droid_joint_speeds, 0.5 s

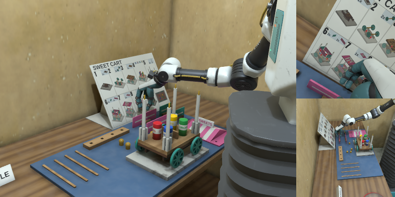R joints 9 41 74 32 -50 24, 473 -554 95, 6 10 -99, 87 -49 0, 24, tips 15 28 125, 24 67 125, 7 66 125, -10 40 66, -22 39 60. Torso joints 448. Base. Camera 210 748 617, 18 -92 -34, -98 -20 3

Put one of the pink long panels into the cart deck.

[0.06, -0.10, -0.22, -0.02, 0.14, -0.13, 0.84, 0.000, 0.008, 0.000, 0.000, -0.010, 0.000, 0.001, -0.011, 0.000, 0.000, 0.000, 0.000, 0.000, 0.000, 0.000, 0.000, 0.000, 0.000, 0.000]
